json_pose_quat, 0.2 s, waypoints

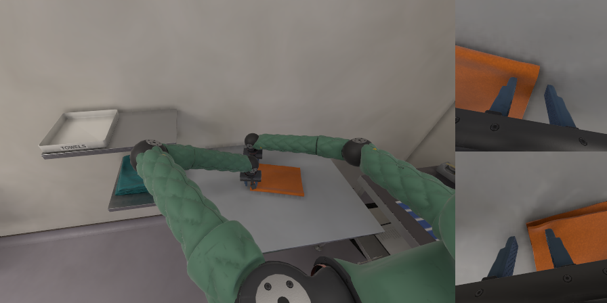R 932 63 31, 14 -15 -98, -24 -96 11, 44. L 766 107 31, 18 -15 -97, 24 96 -11, 44. Base. Camera 31 334 966, 73 -9 -67, -10 -99 2
{"right": {"position": [0.932, 0.063, 0.031], "rotation": [0.064, 0.988, -0.119, 0.079], "gripper": 0.044}, "left": {"position": [0.766, 0.107, 0.031], "rotation": [0.099, 0.116, 0.986, -0.067], "gripper": 0.044}, "base": [0.000, 0.000, 0.000]}

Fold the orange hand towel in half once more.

{"right": {"position": [0.932, 0.063, 0.025], "rotation": [0.064, 0.988, -0.118, 0.079]}, "left": {"position": [0.765, 0.108, 0.025], "rotation": [0.100, 0.115, 0.986, -0.067]}}
